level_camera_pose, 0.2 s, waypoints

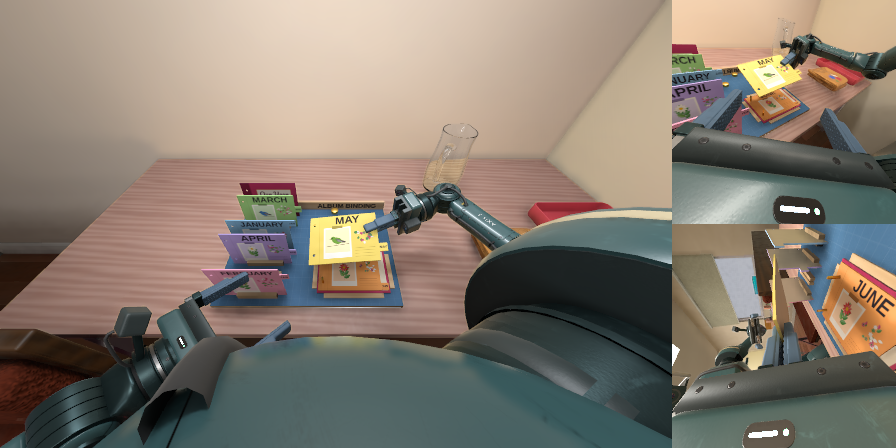R 81 404 368, -93 20 -32, 12 96 24, 3. L -122 349 156, 68 20 70, 72 -1 -70, 110. Base. Head -27 46. Camera 1332, 0 72 69, 100 0 0
R520601342407520468512596524003 L469587289568520570572499430110 B500500500 E500500

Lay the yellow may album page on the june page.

R523609341407516466514599508000 E501500
